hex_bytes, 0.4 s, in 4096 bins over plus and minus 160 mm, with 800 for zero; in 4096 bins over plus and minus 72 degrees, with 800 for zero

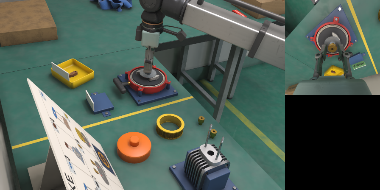R 55 554 868, 0 100 0, -13 0 -99, 35. Base. Camera 643, 4 62 79, 100 -6 0

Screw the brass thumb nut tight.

8008008007FD7F92A5A3B800800800
